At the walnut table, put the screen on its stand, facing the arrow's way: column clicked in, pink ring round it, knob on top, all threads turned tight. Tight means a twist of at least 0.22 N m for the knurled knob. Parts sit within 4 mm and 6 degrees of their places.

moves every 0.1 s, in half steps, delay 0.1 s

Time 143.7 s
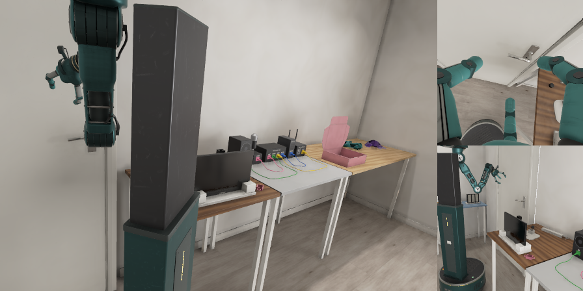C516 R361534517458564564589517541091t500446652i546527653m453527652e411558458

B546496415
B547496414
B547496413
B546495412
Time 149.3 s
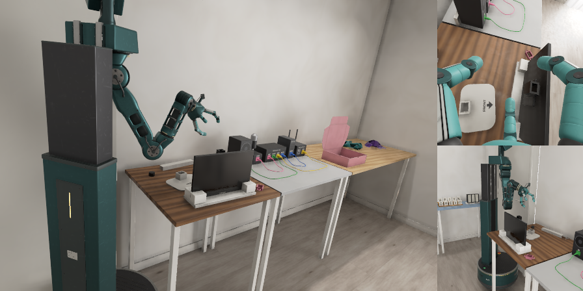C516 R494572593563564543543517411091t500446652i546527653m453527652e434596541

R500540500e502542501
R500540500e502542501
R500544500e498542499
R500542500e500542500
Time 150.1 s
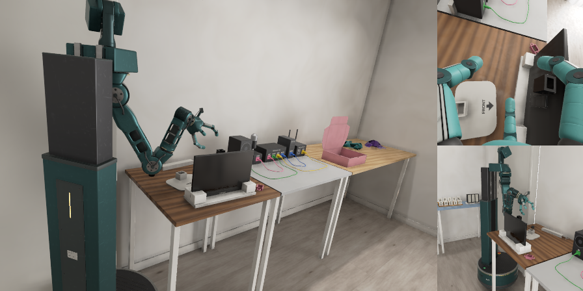C516 R494590593563564543543517411091t500446652i546527653m453527652e434614541

R499540502e502542501
R499542502e500542500
R500544500e498542499
R500540500e500542500
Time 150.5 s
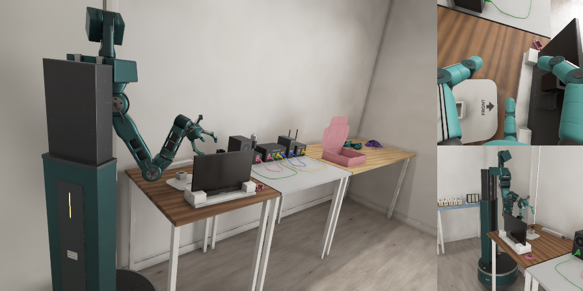C516 R494599593563564543543517411091t500446652i546527653m453527652e434622541

R500538500e503540500
R500534500e506538502
R500528500e510534503
R498520499e509524502
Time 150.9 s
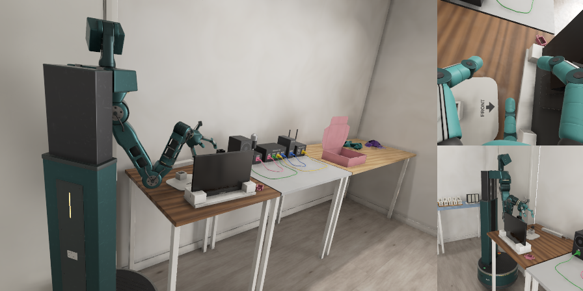C516 R494607593563564543543517411091t500446652i546527653m453527652e435630541

R498512499e503512500
R500504500
hold
hold
hold
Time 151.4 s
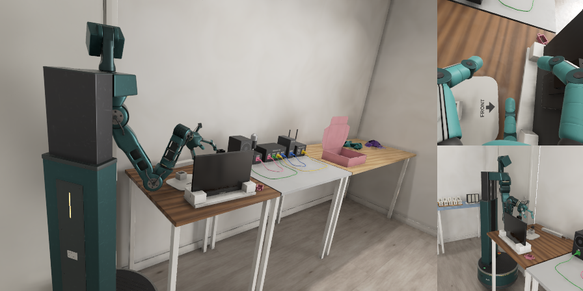C516 R494608593563564543543517411091t500446652i546527653m453527652e435632541

R494504510497498503500
R486510525496496505500
R477516546491492508500
R467524564487488512500
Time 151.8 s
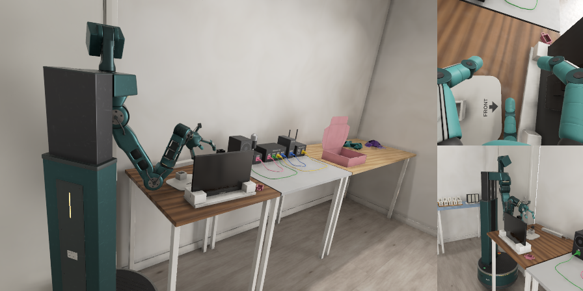C516 R491610598560568543545516412091t500446652i546527653m453527652e435631544

R457530581483484514500
R449534593480482517500
R443534598478480520500
R441534597476482522500
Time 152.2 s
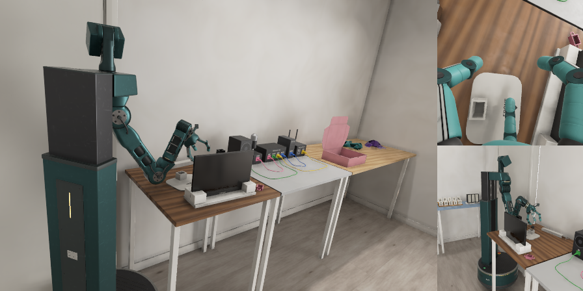C516 R480617617545580539554509417091t500446652i546527653m453527652e435627557

R440536596475482523500
R440536596474482525500
R437536593472484526500
R434534593469484527500
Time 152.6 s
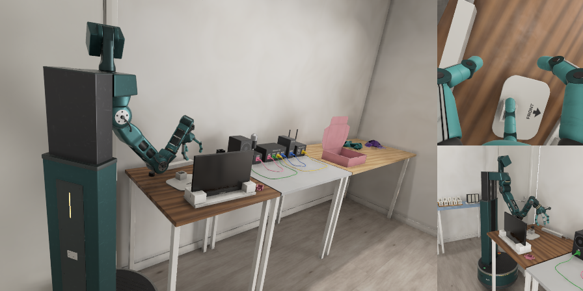C516 R467625637525593525563504422091t500446652i546527653m453527652e434619573

R433536588468484528500
R438536579469486527500
R448534561476490522500
R462530544483492517500
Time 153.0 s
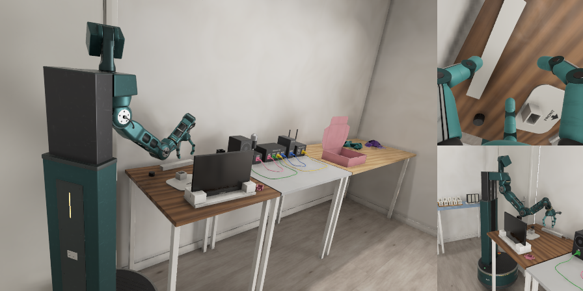C516 R453633653505600505570500429091t500446652i546527653m453527652e433606587

R478524526491496511500
R490518512496498505500
hold
hold
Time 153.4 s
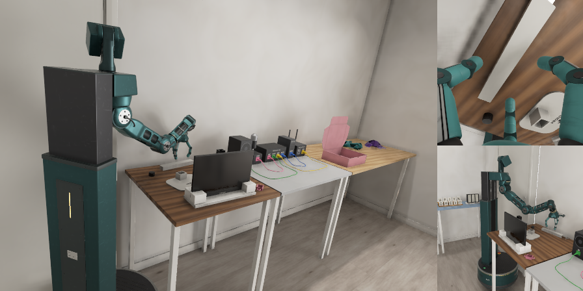C516 R450637656500600499572499430091t500446652i546527653m453527652e433603590

hold
R503510500
R503522500t500501500i499499500m501499500
R503536500
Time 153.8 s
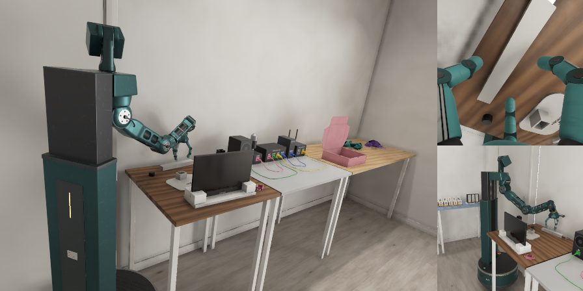C516 R450639656500600500572500430091t500446652i546527653m453527652e433603590

R503546500502502501500t500503500i498499500m502499500
R503550500t500504500i495497500m505497500
R501548498t500513499i484491498m516491498
R501538498t500503500i497498500m503498500
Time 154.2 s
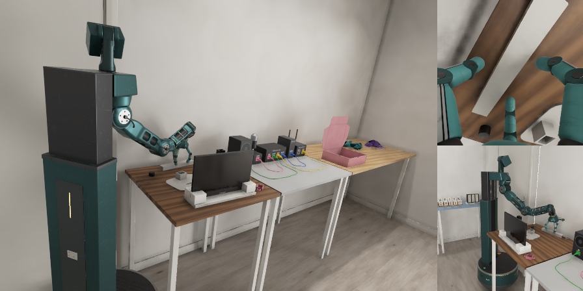C516 R451649656500600501571501430078t500452652i540523652m459523652e432607588

R500526500t500510499i489494498m511494498
R500514500t500497501i505503501m495503501
R500508500
Rt500495500
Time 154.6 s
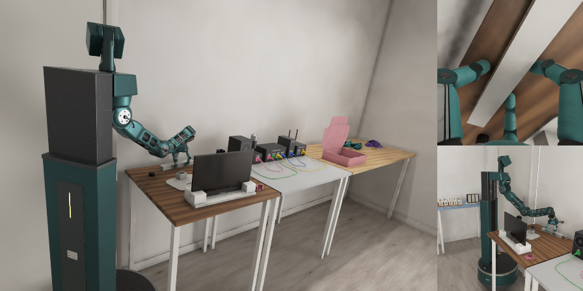C516 R451653656500600501571501430073t500454653i538522652m462522652e432608587

hold
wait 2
Rt500503500i497499500m502499500
Rt500505500i496497500m504498500
hold
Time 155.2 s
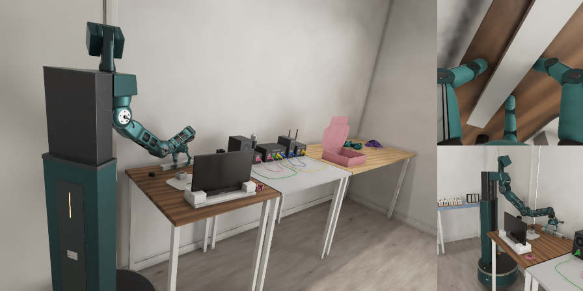C516 R451653656500600501571501430073t500455652i539522653m461523652e432607587

Rt500505500i495497500m504498500
Rt500505500i495497500m504498500
Ri495497500m504498500
Rt500505500i495497500m504497500
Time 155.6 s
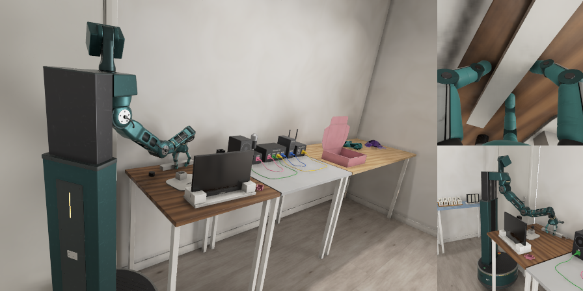C516 R451653656500600501571501430062t500461652i533519653m465520653e432607587

Rt500504500i495497500m504497500
Rt500505500i495497500m504497500
Rt500504500i495497500m504497500
Rt500504500i495497500m504497500
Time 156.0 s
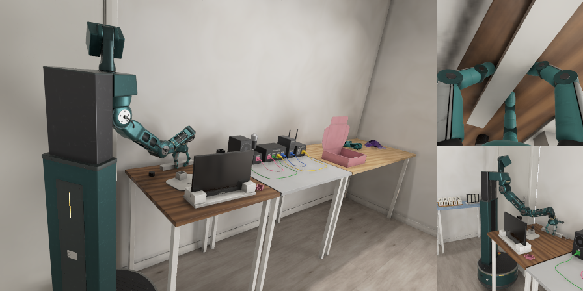C516 R451653656500600501571501430051t500466652i528516653m470517652e432607587

Rt500499500i499500500m504497500
Rm505497500
Rm505497500
Rm505497500
Rm505497500
Rm506497500
Rm506497499
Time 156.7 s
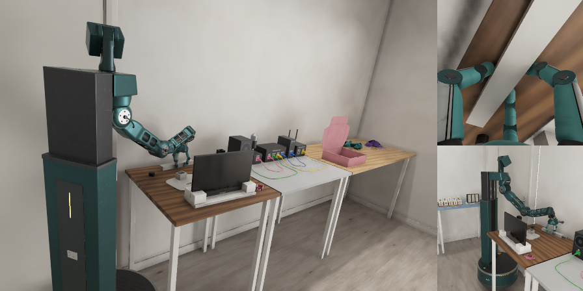C516 R451653656500600500571500430048t500464653i528516653m476514654e432607587

Rm507496499
Ri498499500m503498499
Rt500516495i481489492m519489490
Rt500530488i465480479m534480477
Rt500539480i460477468m542475464
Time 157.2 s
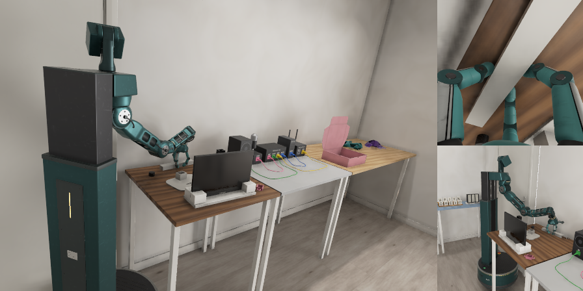C516 R451653656500600500571500430035t500464652i519511650m482510651e432607587

Rt500540479i467481474m538478468
Rt500541480i473484479m532481473
Ri478486483m527482476
Rt500543479i479485483m527482476
R499498502i479485483m526481476
R499492502i480484483m526480476
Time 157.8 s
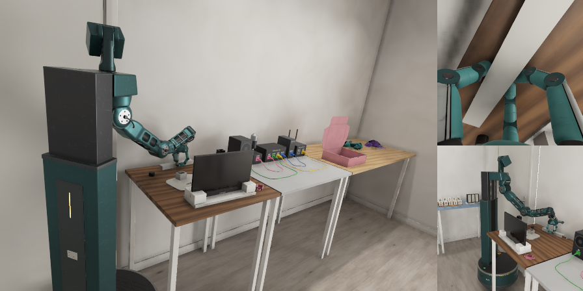C516 R451653656500600501571501430028t500460652i512507647m489507649e432608587

R500482500i480483484m525480477
R500466500i481483484m524479477
R500454500i481482484m524478477
R500448500t500543480i473484476m531482471
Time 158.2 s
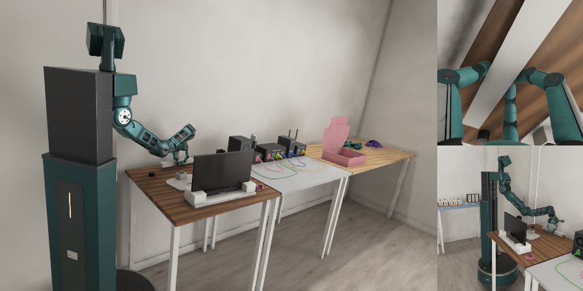C516 R451647656500600500571500430027t500460652i512507647m489507649e432606588

R500450500
R500462500
R500474500
hold
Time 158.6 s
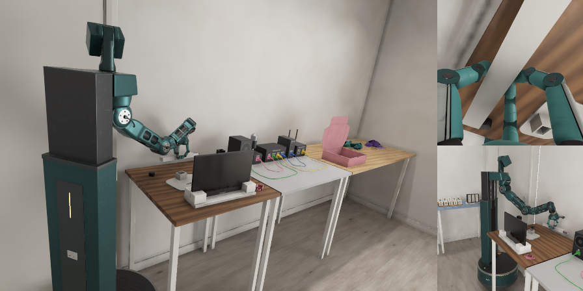C516 R451640656500600500571500430027t500460653i511506647m489506649e433604589

hold
hold
R501494496501504496500
R503488490502508488500
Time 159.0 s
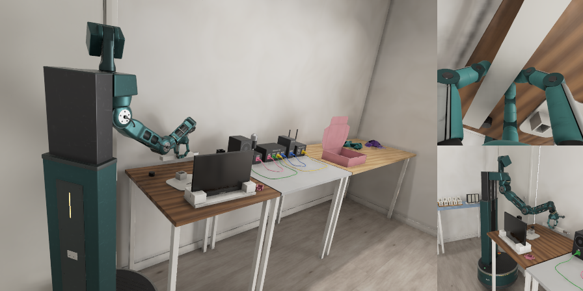C516 R451639656501600500570500429027t500460653i511506647m489506649e432604589

R506482481500512479500
R508478475499518470500
R509474468501524462500
R510470464501528456500
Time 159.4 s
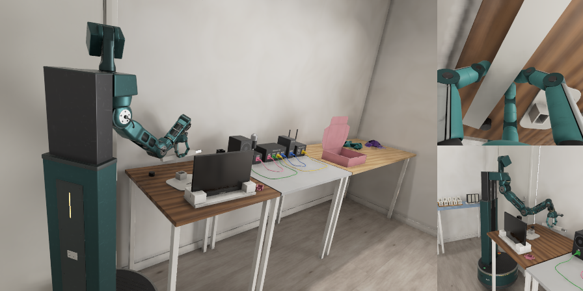C516 R454635651522598499559486421026t500460653i511506647m489506648e427611587

R508466460502530454500
R508464457503530453500
R506464453503532453500
R506462453503532453500
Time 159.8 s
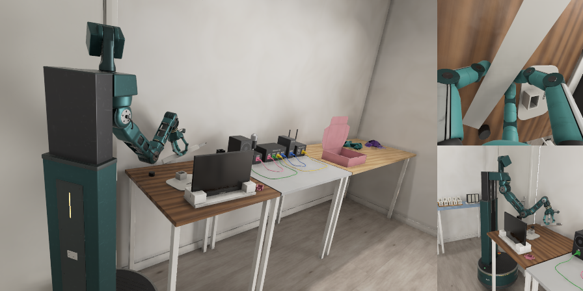C516 R456628642552585492533472410026t500460653i511506647m489506648e416618584

R506462450503532453500
R506462447503532453500
R507462443505532451500
R507462443505530451500
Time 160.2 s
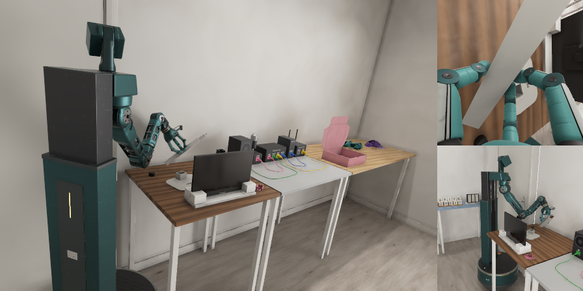C516 R458620630574564480500469405026t500460653i510506647m490506648e407624579

R507462440505530451500
R505464439505530451500
R505466439505530451500
R504468440505530451500
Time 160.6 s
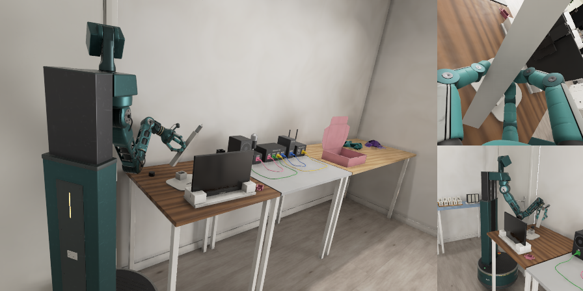C516 R460612617586537463470478407026t500460653i510506647m490506648e401630572

R501472443503530453500
R499478449501530453500
R495488459499526457500
R493500468500522463500
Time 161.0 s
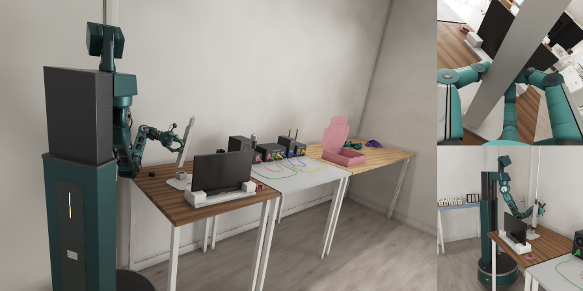C516 R459606605584509446446493416026t500460653i510506647m490506648e399634565

R495512478501518474500
R497518485500512484500
R499518492499506492500
R500516497
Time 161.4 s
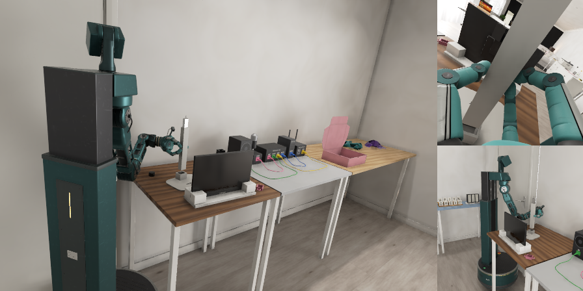C516 R458610602579497439439500421026t500460652i510506647m490506648e399635562

hold
hold
hold
R498502499
R497506500502502501500
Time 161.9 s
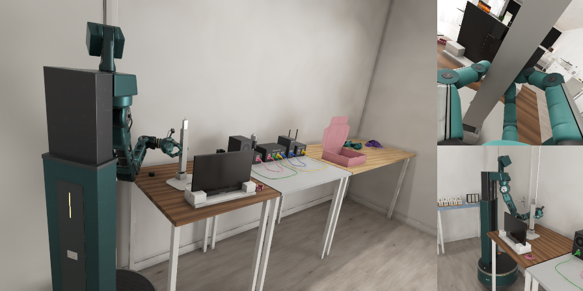C516 R458611602579497438438500421026t500460652i510506647m490506648e399635561

R497510500
R497514500500502503500
R498524499
R498530499
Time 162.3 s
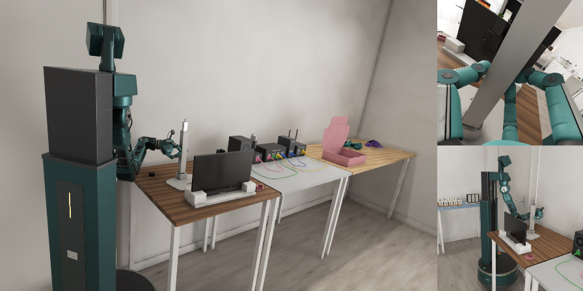C516 R458615602578499437437499422026t500460652i510506647m490506648e399635561

R500530497
R500528500
R500520500
R500514500
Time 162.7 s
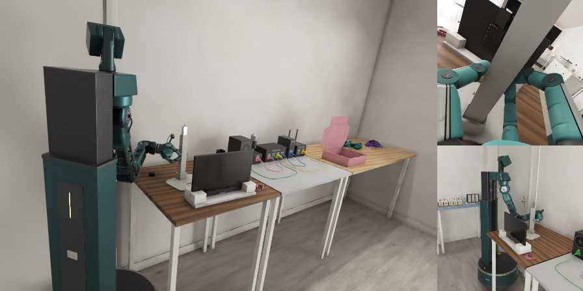C516 R458620602578498437437500422025t500459653i509505646m491505648e399636560

hold
hold
hold
R500502500
R500504500
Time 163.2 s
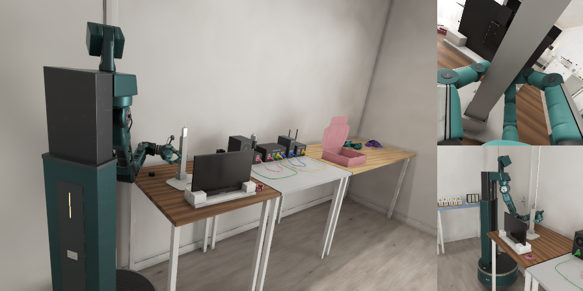C516 R458621602578499437437499422025t500459653i509505646m491505648e399636560

R500508500502502501500
R500512500503502503500
R500518503
R500526506502500504500
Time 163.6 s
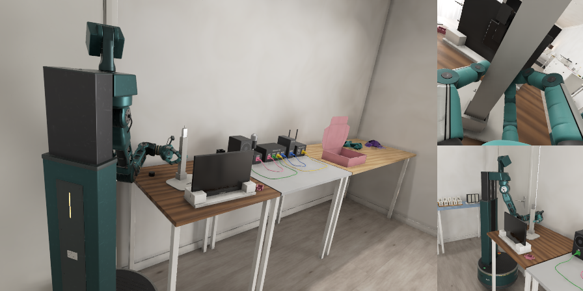C516 R458622602577500437437500423024t500459652i509505646m492505648e399636560

R500532506502500507500i477487479m527484473
R500534506501500508500
hold
R501528508t500546479i480488481
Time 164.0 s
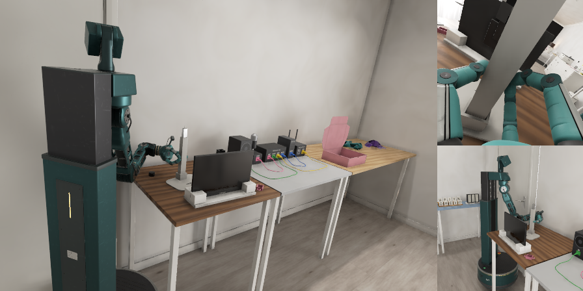C516 R458623601577500437437502423022t500457653i506504644m494504647e399636560

R499520507496500507500
R500512506495500506500
R499504504495500503500
R499496504
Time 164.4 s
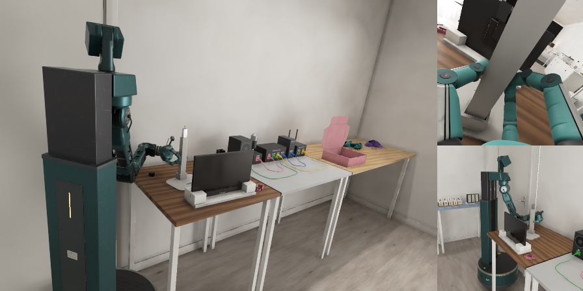C516 R458623601577500437437502423021t500457652i506504644m494504647e399636560

R499490504496500502500
R499488504494500500500
Ri481489483m524486476
hold
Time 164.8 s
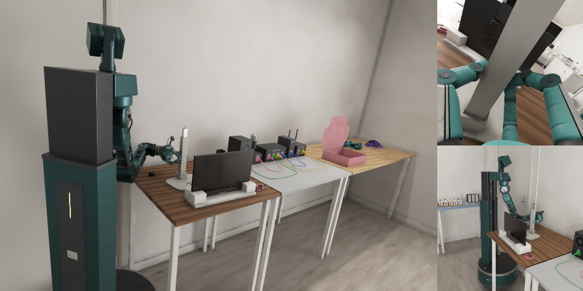C516 R458623602578499437437501422021t500456652i505503643m494503645e399636560

hold
hold
hold
R497498497
R497502497t500537487i486491488m519489483
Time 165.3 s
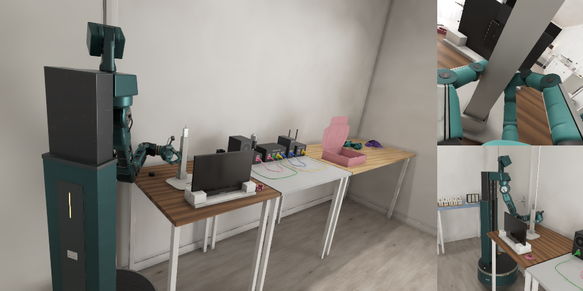C516 R458622602578499437437500422021t500456652i505503643m494503645e399636560

R497502497t500513497i495497496m507496495
Rt500499500i501500500m499500500
Rt500499500
Rt500499500i502501500m499501500
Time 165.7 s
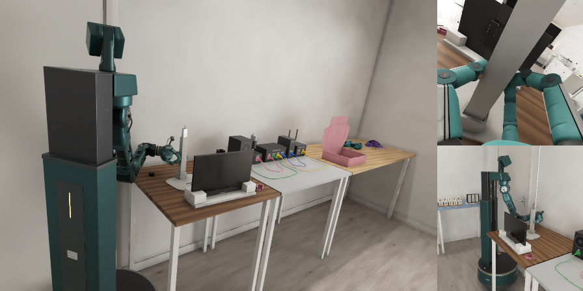C516 R458623602578498437437500422024t500455653i506504644m493504646e399636560

Rt500498500i502501500m499501500
Rt500495500i508505503m493504502
Rt500489500i522513507m479512505
R500502500t500485500i531518508m469518506
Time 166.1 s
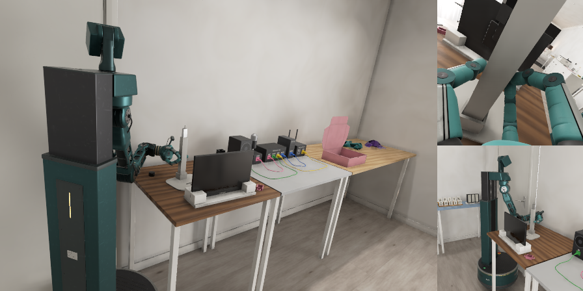C516 R458623602577498437437500423034t500450653i511507645m489506647e399636560

Rt500485500i531518506m468518504
Rt500492499i521512502m478513501
Rt500499500i511507500m488507500
Rt500503500i505503500
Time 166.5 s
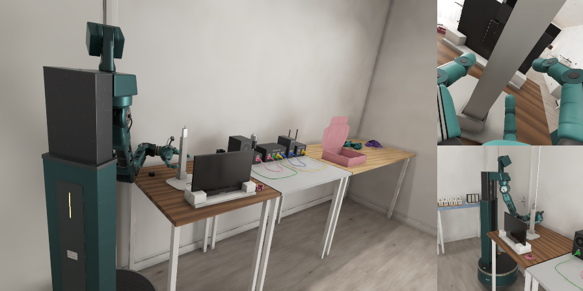C516 R458623602577498437437500423095t500435652i544525653m456526652e399636560

Rt500504500
Rt500504500
R499496502502498504500t500504500
R496492502505498507500t500504500
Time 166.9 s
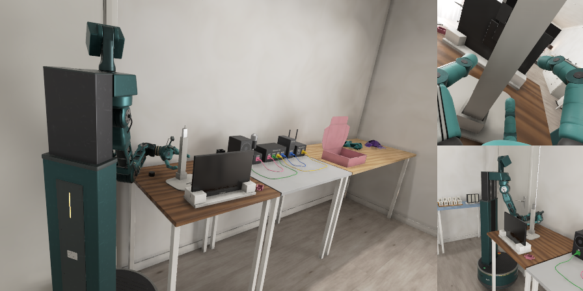C516 R458623602577499437437500423096t500439652i547527653m453527653e399636560

R492486503507496511500t500505500
R490482505511496515500
R488476508514494520500t500502500
R484472510516494524500
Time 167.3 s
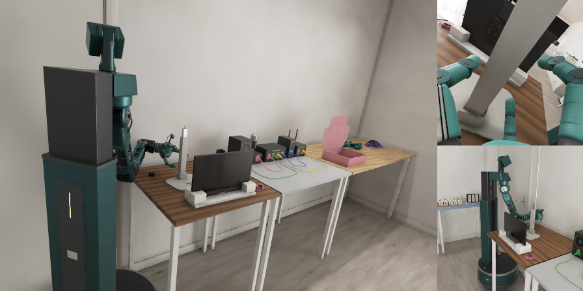C516 R456620603579510439439499421093t500444652i547527653m453527653e398635562

R484470510518494526500
R485470508519494524500
R488474508517494523500
R489478507513496519500
